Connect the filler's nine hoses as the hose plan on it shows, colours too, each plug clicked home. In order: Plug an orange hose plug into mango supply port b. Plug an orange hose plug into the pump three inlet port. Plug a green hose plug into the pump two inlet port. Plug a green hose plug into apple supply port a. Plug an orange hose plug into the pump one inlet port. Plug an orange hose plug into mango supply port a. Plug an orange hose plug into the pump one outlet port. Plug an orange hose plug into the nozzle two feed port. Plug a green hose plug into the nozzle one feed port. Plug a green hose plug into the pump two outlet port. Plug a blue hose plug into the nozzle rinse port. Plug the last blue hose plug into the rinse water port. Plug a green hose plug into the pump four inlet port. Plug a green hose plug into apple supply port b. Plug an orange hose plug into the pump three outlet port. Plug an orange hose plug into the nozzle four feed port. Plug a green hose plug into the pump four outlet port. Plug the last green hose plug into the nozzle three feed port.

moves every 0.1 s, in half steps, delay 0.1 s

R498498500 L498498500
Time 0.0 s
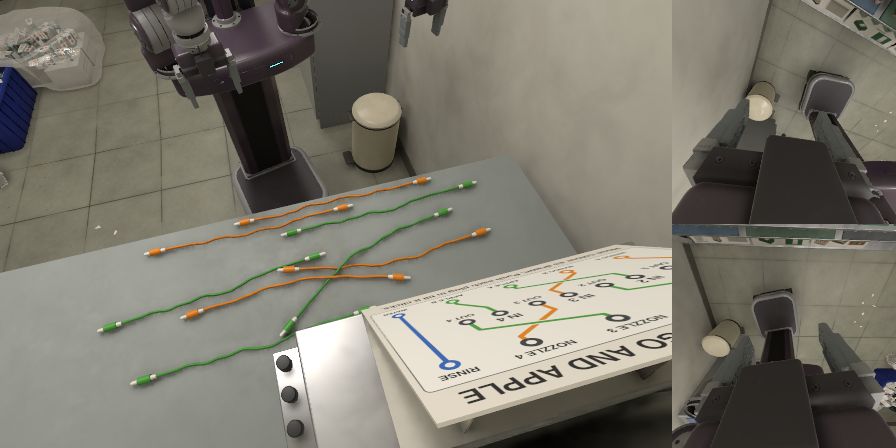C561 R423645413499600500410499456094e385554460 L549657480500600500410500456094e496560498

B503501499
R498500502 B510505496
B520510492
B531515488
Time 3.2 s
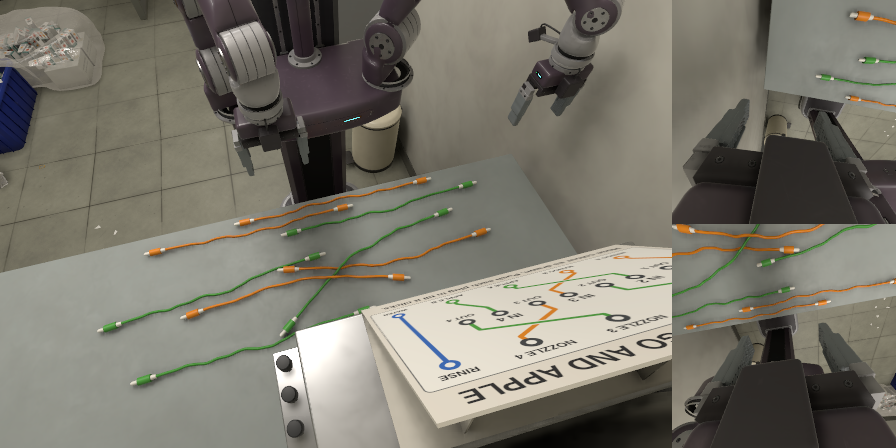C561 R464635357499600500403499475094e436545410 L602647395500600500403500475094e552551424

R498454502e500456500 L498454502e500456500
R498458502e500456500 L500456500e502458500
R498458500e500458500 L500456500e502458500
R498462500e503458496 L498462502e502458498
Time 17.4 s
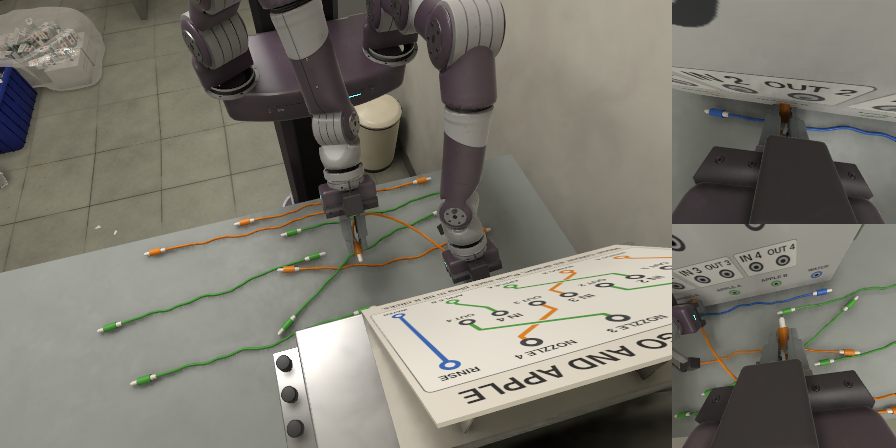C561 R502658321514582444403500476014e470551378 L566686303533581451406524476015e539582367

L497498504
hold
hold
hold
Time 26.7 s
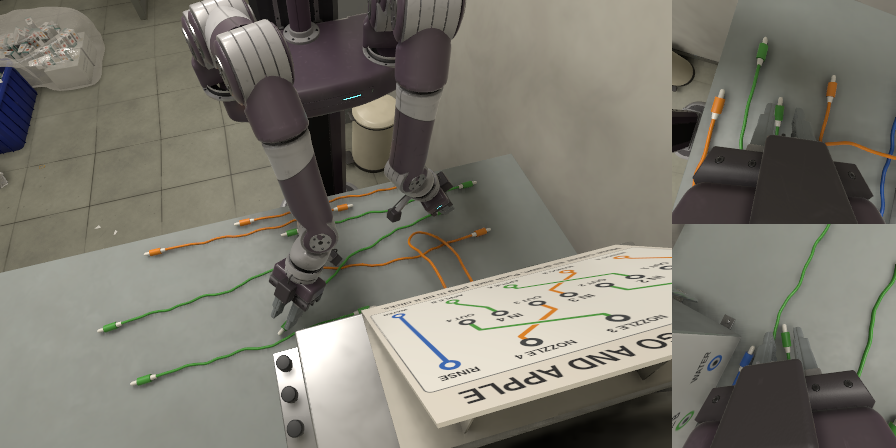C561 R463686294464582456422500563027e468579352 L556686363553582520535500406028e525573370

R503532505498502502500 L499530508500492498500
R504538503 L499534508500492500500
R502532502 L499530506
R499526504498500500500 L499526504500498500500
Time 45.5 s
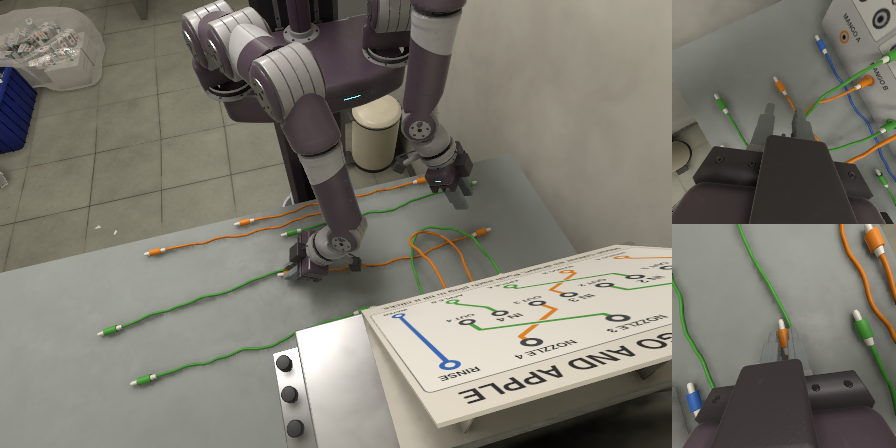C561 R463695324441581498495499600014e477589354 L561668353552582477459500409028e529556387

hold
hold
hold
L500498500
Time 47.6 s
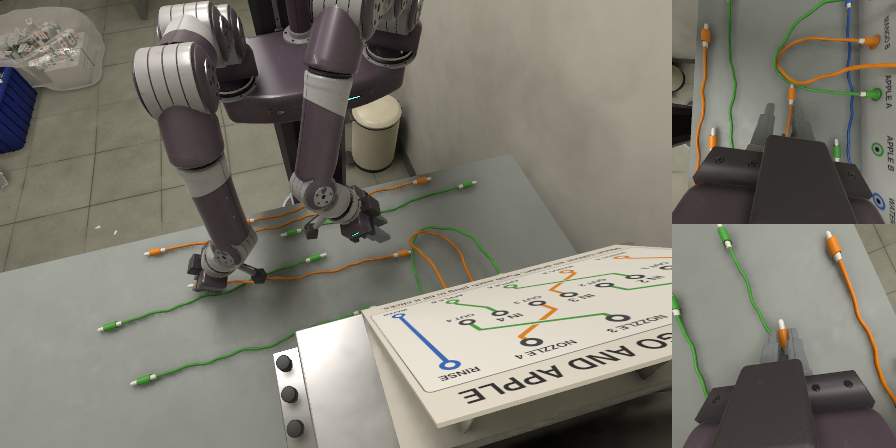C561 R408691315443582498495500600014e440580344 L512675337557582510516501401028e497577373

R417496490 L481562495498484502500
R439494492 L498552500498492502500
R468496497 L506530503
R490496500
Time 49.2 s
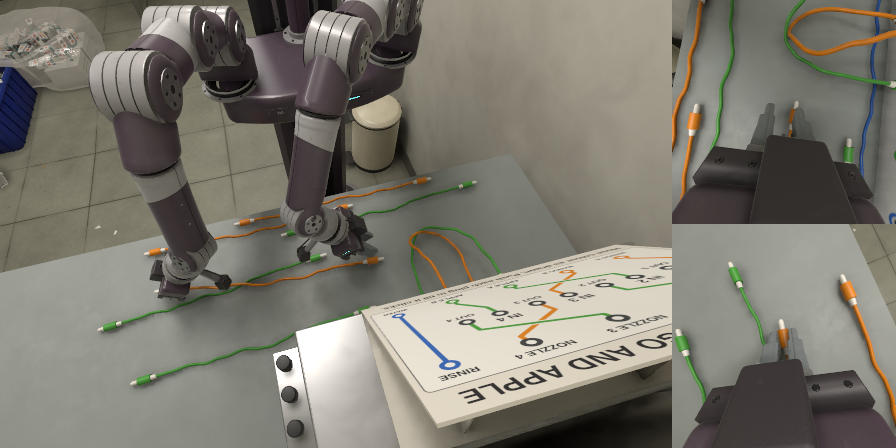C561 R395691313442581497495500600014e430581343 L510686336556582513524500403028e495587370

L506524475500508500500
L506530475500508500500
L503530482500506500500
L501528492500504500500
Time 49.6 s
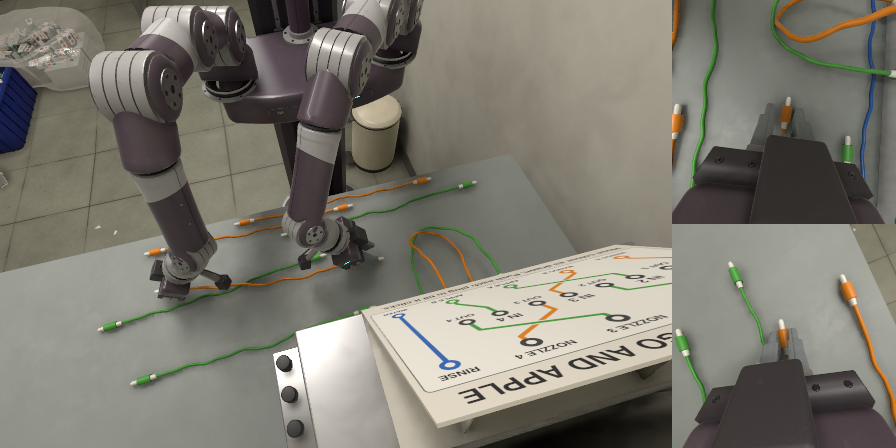C561 R396691313442581497495500600014e430581343 L510692331557582511519500402028e495594368

L502526498
hold
L502504502
hold
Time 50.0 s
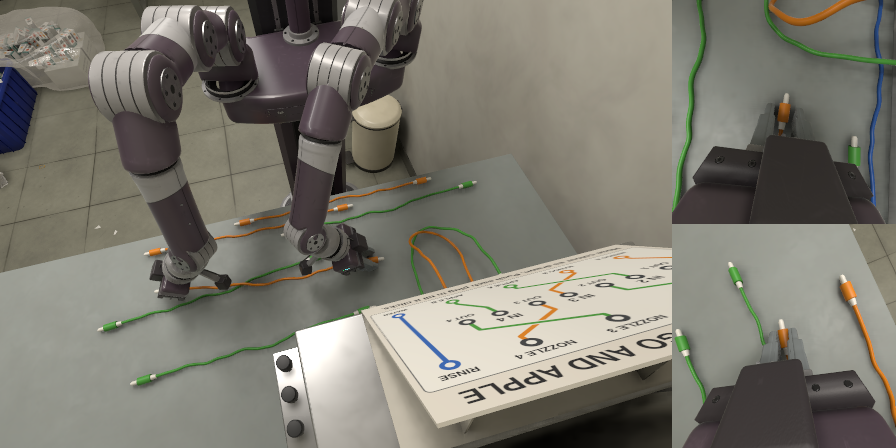C561 R395691313442581497495500600014e430580343 L510696331557582511518500402028e495597367

hold
L502498502500500502472
hold
hold
hold
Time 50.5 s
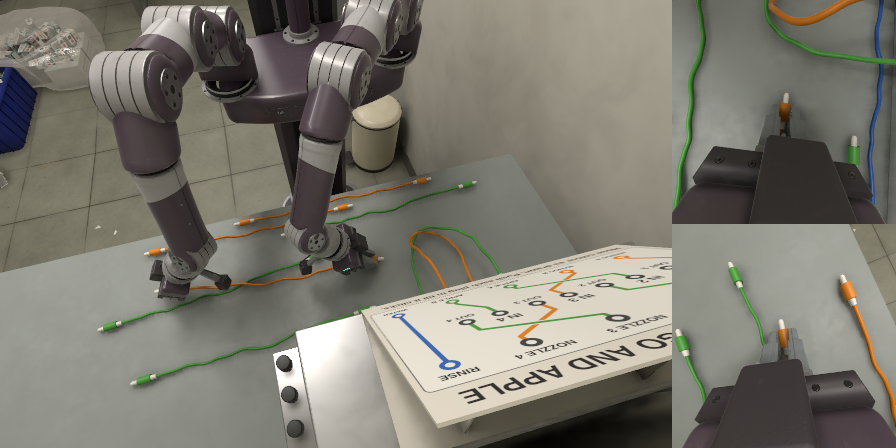C561 R395691313442581497495500600014e430581343 L510696331556582511518500402014e495597367

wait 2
R502486502500498500500 L500488502500504498500
R504468503500494500500 L500468502500508498500
R510442504498490500500 L498442500502516498500
R518418503498484498500 L498416498504524499500
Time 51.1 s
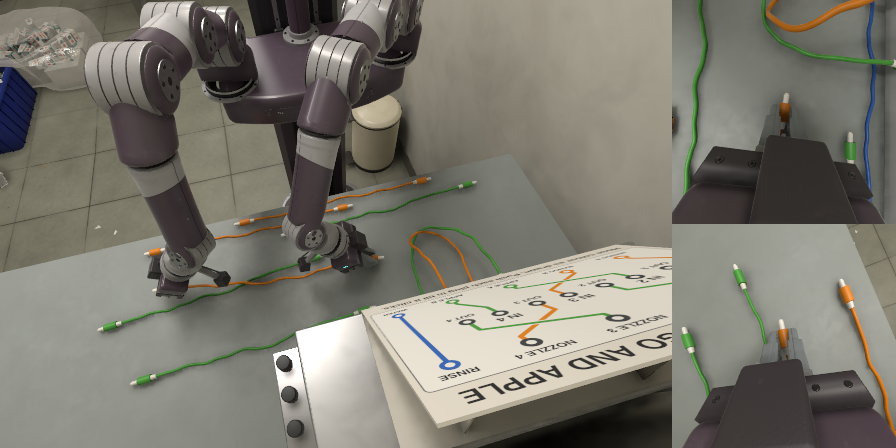C561 R396685313442582494491500600014e431575346 L510690331557581508512501401014e495591369

R528418503498480498500 L503412496505532497500
R538438502498476498500 L511428496505536495500
R544456501498474498500 L517444495507538495500
R547464500499472496500 L519452495507538495500
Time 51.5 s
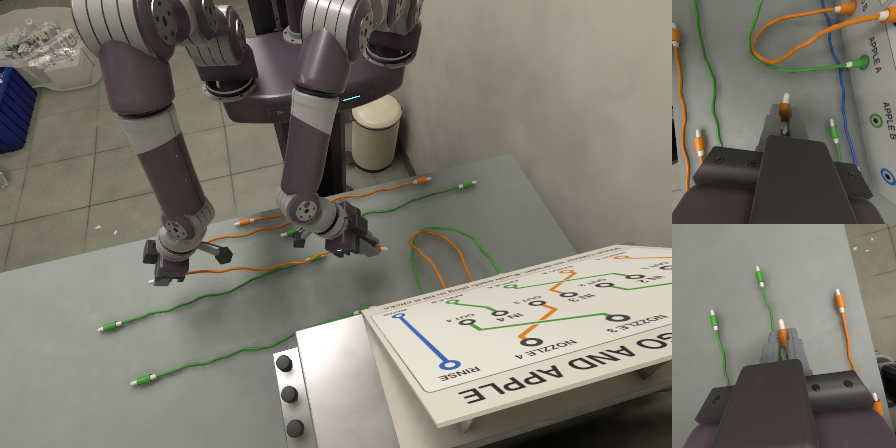C561 R403672313446582484474502597014e434562354 L512675329560580496487505401014e496577374

R551468500497472495500 L519454495507538495500
R552468505497470495500 L517456495507538495500
R558470506497468495500 L519460495507538497500
R566476503497466493500 L523468498505536497500
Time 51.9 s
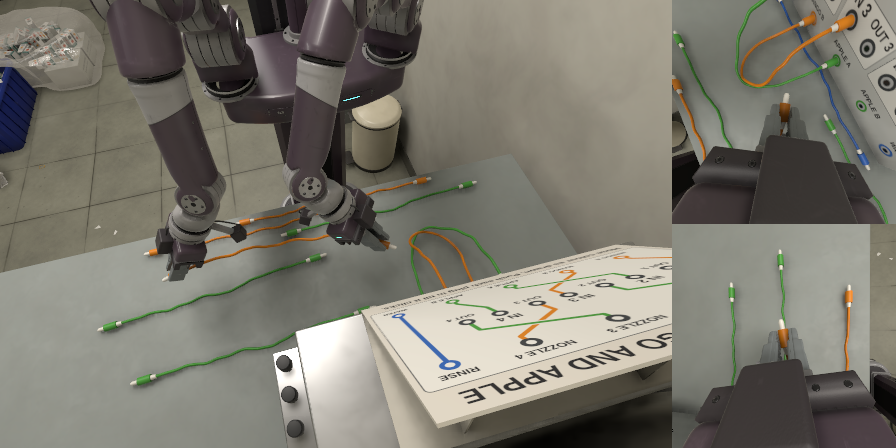C561 R414665313453583471454505589014e439555361 L515666328559579483460510409014e498568378

R577482503497462495500 L527478496505534497500
R581490503497460495500 L529486497505528497500
R583494504497460493500e526486515 L529492497505526497500e511490506
R583496504497462493500 L527498496503524496500e520488503
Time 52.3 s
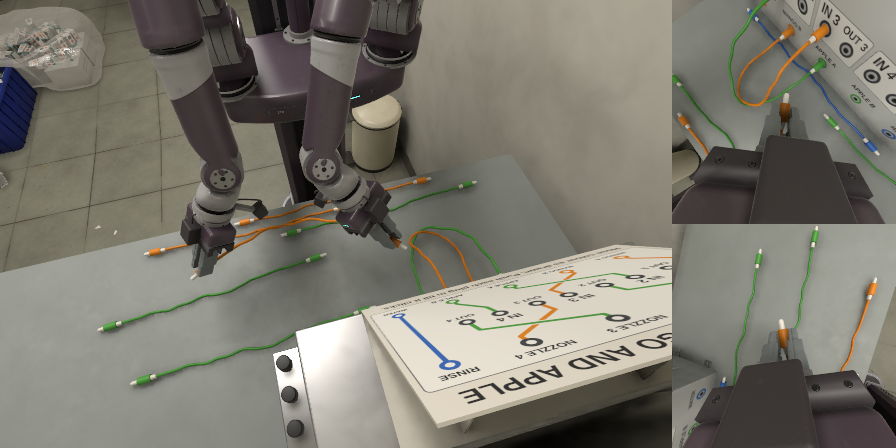C561 R430663313466584458431509572014e444551366 L521663327556578473441514420014e503563381

R584498506497462493500 L527498496502524498500e522488502
R584498506497460493500 L529498499504524499500e522488502
R584496506497460493500 L529498499504524499500
R584496506495460493500 L529498499504524499500
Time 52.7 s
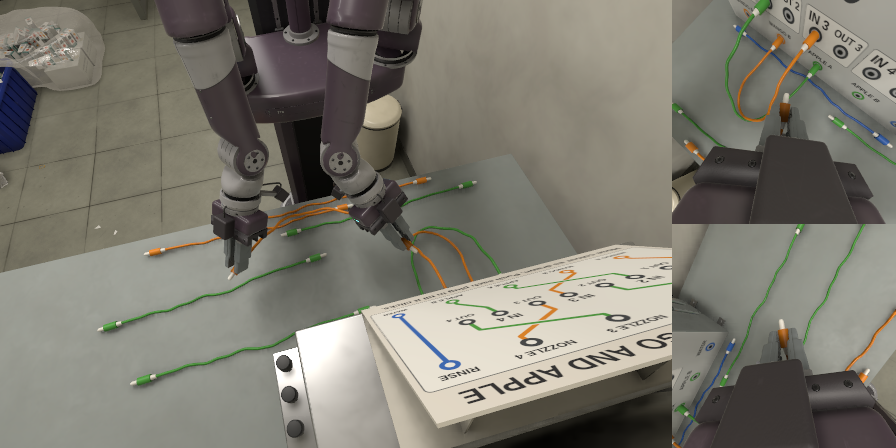C561 R447663314483584449415513550014e449550369 L527663326552578465428517432014e507560381

R584496506495460493500 L527498496502524498500
R584496506497460493500 L527498496503522496500
R586496508497460493500 L527498496503522496500
R586494508497460493500e519504507 L527496498504524499500
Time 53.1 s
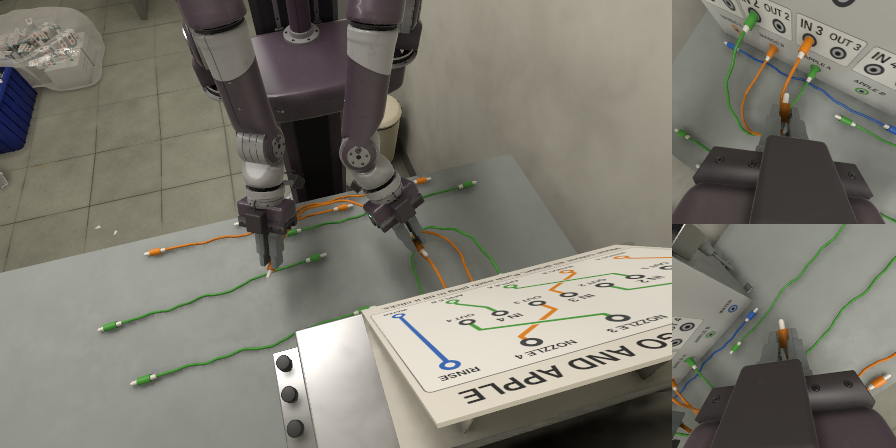C561 R465663316501583444405518524014e453551373 L532663324547578459419520446014e512558382

R584492508495460493500e517502507 L526494500504526499500
R584488506495460493500e515502505 L527490498503526496500
R584486508497460493500 L527490498505524497500
R582484508497462493500 L525484496504524499500
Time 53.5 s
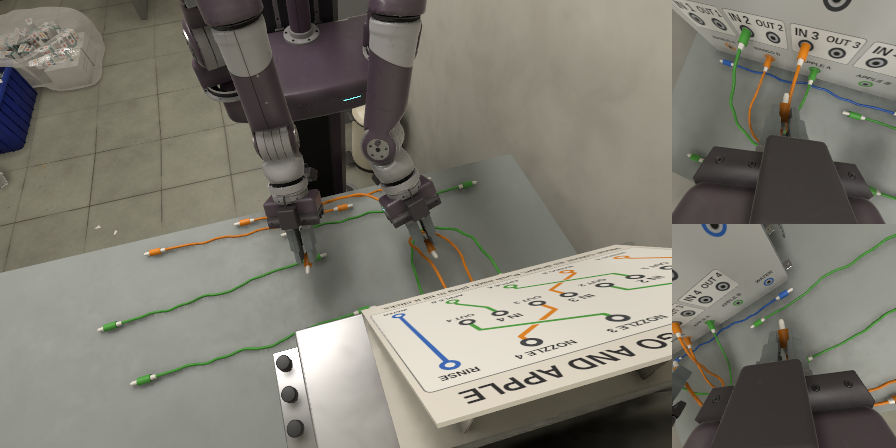C561 R482661318520581445402521496014e457551374 L538662324540579453410523462014e518556384

R574486508497466493500 L523484498502522498500
R558486508497472493500 L518488501502518498500
R535490506499482496500 L510492502502512498500
L504496501
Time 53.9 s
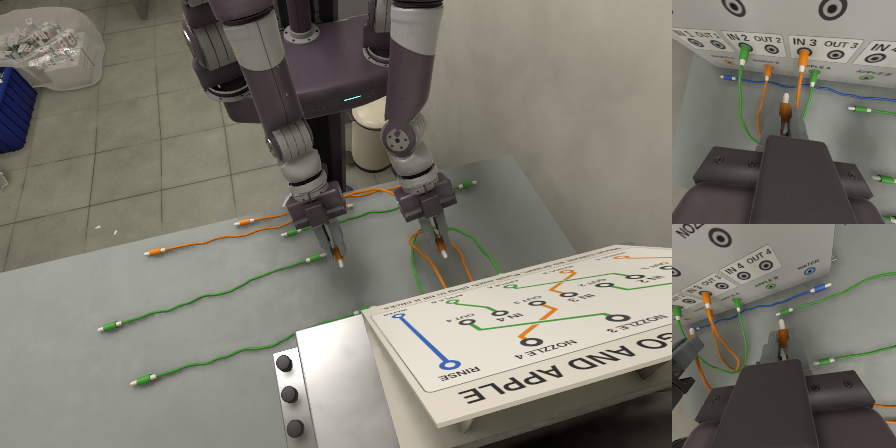C561 R494659319533580449406524477014e458551375 L542660323534580450406524475014e523554386

R504498501
hold
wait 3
R498498502
R496498501 L498498502
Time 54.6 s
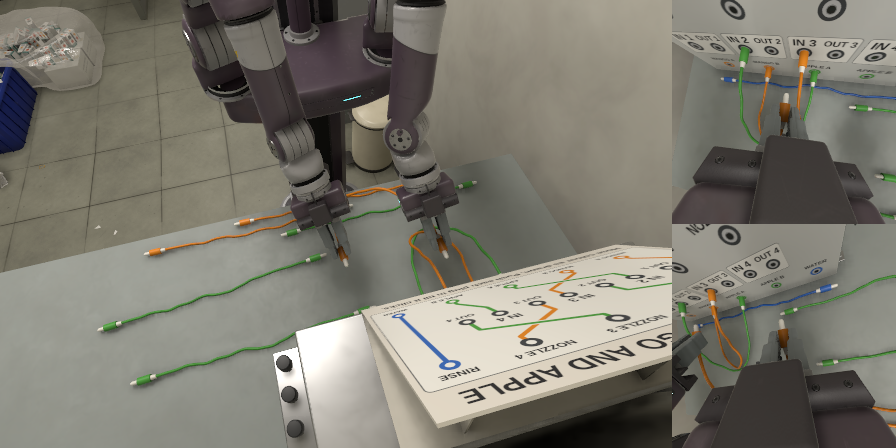C561 R495659319534579449406525476014e458551375 L542659323534580450406525476014e523554386

L496498501
hold
hold
hold
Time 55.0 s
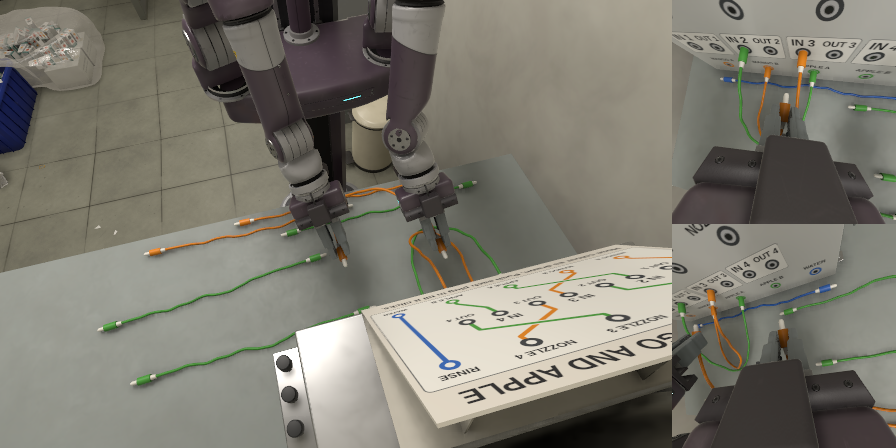C561 R494659319534579449406525476014e458551375 L541659323534580450406525476014e523554386

B500504500
B500514500
B500529500
B500544500
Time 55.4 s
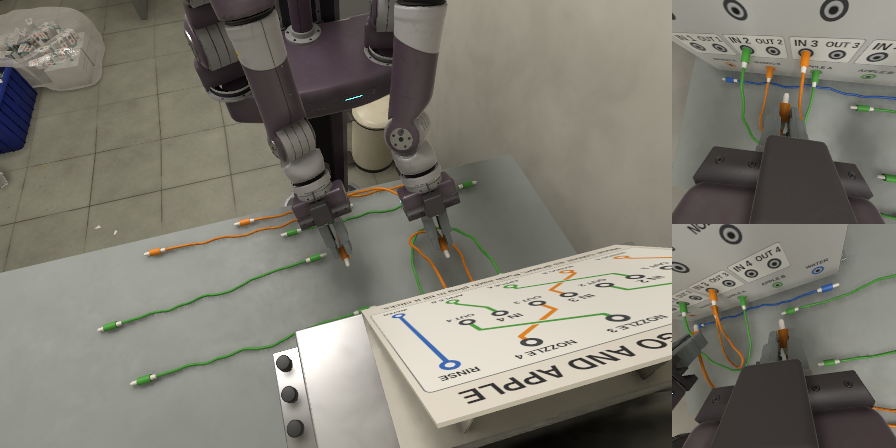C561 R498659320534579450406526476014e464551377 L545659324535579450406526476014e528554388

B500555500
R510498504 B500560499
L502498502 B500560499
B500555500
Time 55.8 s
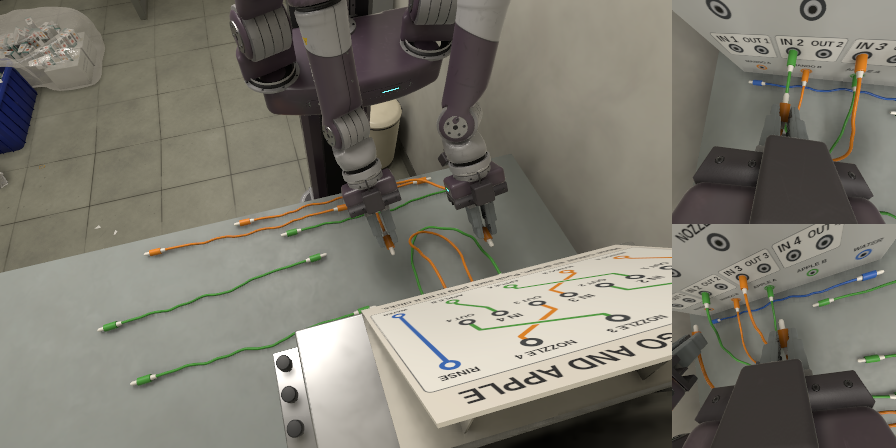C561 R523659326533580449406524476014e487551382 L571660330534580450406524476014e551554393

B500545500
B500533500
B500517500
hold
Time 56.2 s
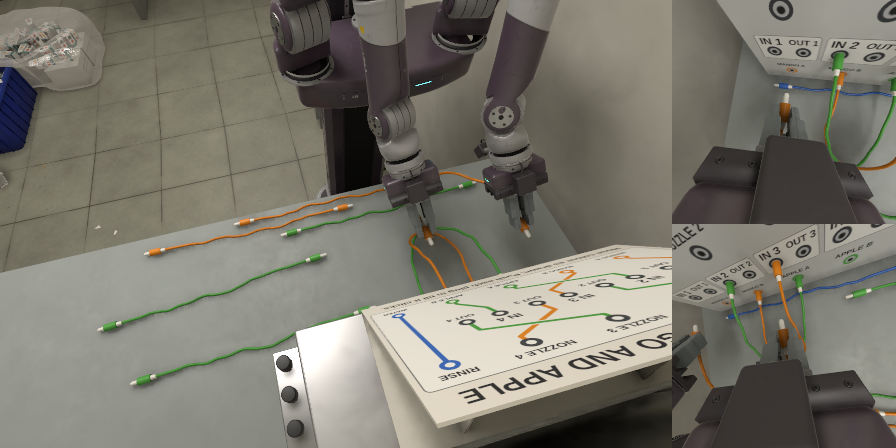C561 R538659330533580449406524477014e500551386 L585660334534580450406524476014e565554397

hold
R494498501500498500500
hold
hold
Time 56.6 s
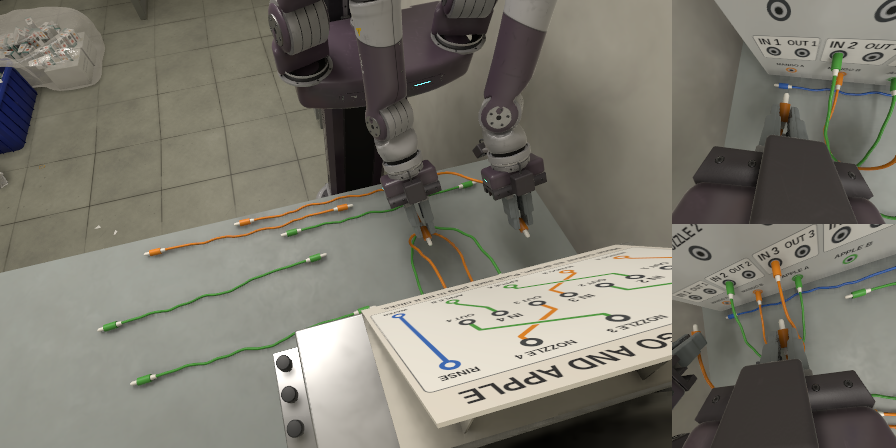C561 R536659329534580450406525476014e500551386 L583659334534579450406525476014e565554397

hold
hold
hold
hold
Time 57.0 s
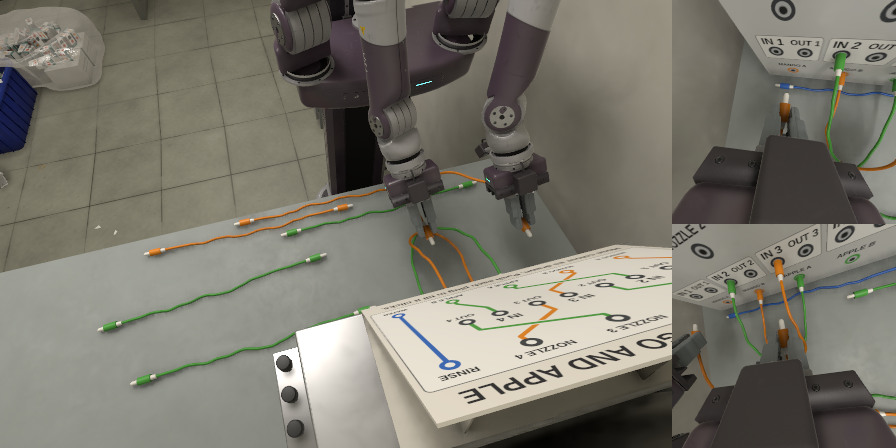C561 R536659330534580450406524476014e500551386 L584659334534580450406525476014e565554397

hold
L502514500
R501498504 L503534496
R501498506 L503558492
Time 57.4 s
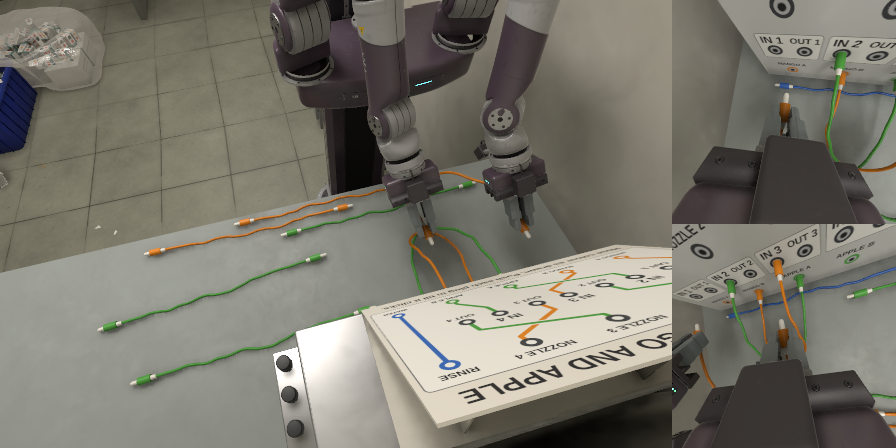C561 R536659330534580450406524476014e500551386 L584663333534580450406525475014e565556395

L504574489
R499500504 L509574481
R499500504 L516566474
L521560469
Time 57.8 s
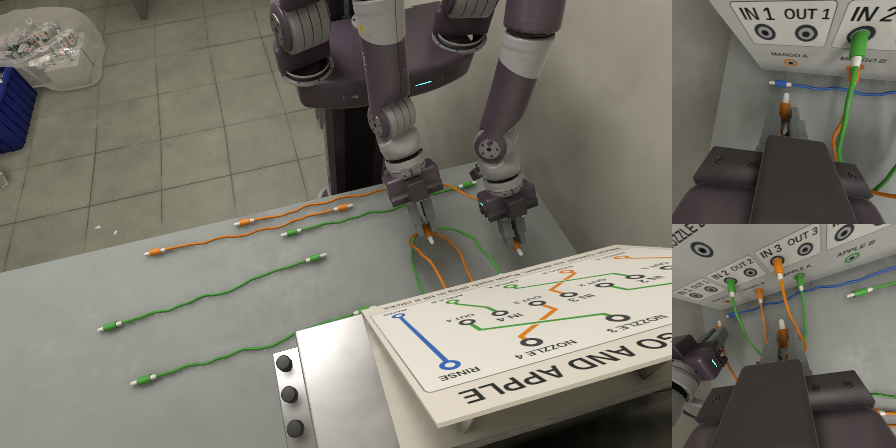C561 R536659330534580450406524476014e501551386 L586678329534580450406525475014e567569386

L524554468
L518534467
L513514470
L506502479
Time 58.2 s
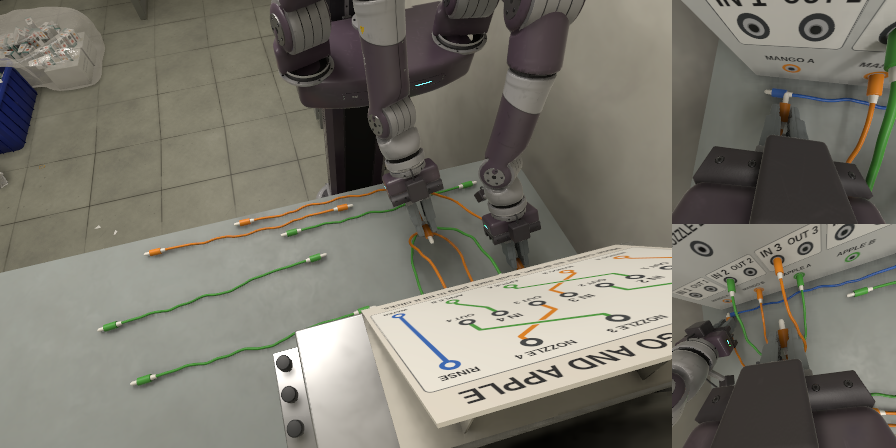C561 R537659330534580450406524476014e501551386 L590686322534580450406525476014e569578381

L502500490
hold
L500498500
hold
hold
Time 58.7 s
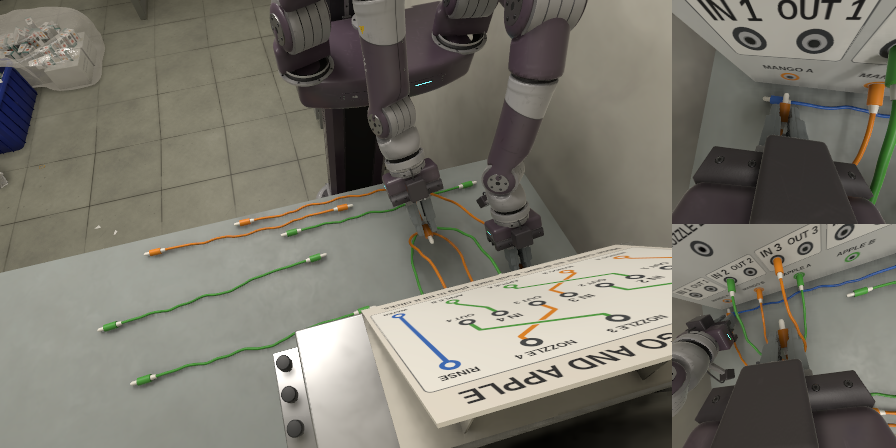C561 R536659330534580450406524476014e501551386 L591687320534580450406525476014e570579380

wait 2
L504496490502498500500
L505494481504496501500
L503496480
L502498486500498500500
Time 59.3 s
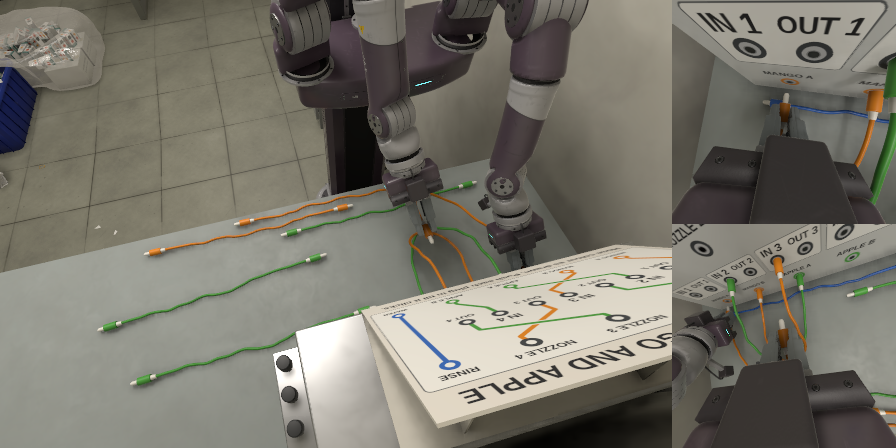C561 R536659330534580450406524476014e501551386 L591686317535581452407525474014e570580379

L502498488
L502496488
L504498489
L504498490
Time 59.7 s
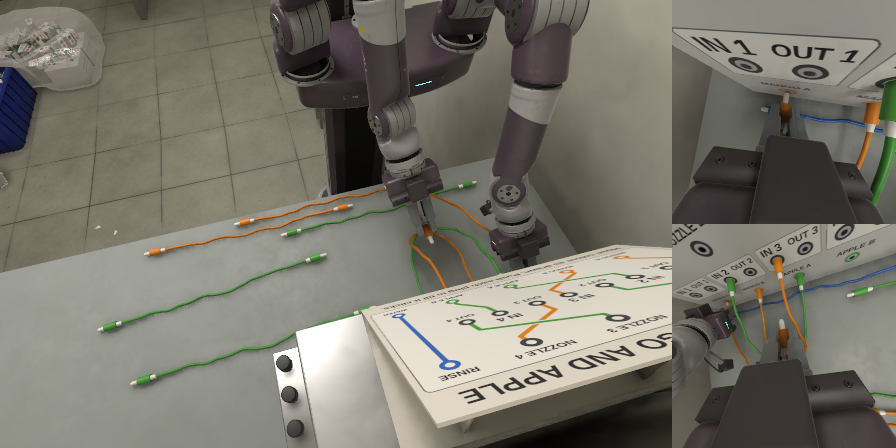C561 R536659330534580450406524476014e501551386 L592686314535580452407525474014e570581378

hold
hold
L502498498
hold
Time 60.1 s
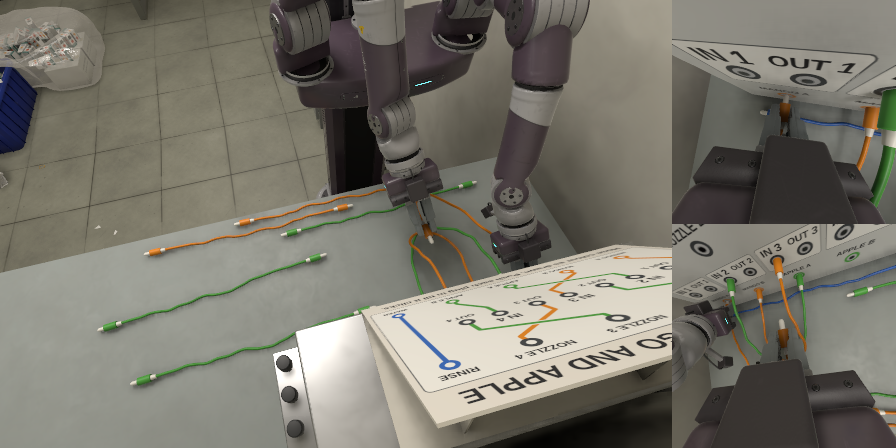C561 R536659330534580450406524476014e501551386 L592686313535581452407525474014e570581378

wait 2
L503496492
L506496487
L507496481496500499500
L508496479
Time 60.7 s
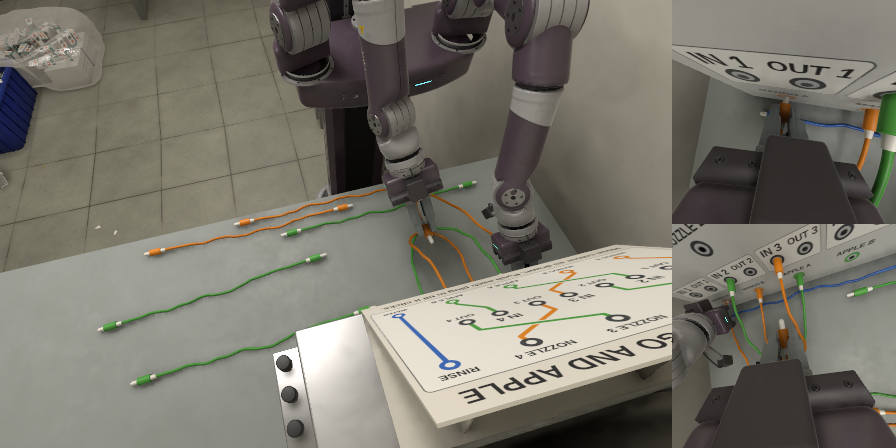C561 R536659331534580450406524476014e501551386 L592686312534581452407524474014e571582377

L508496477494498497500
L511496473
L510494475
L507492481496500499500
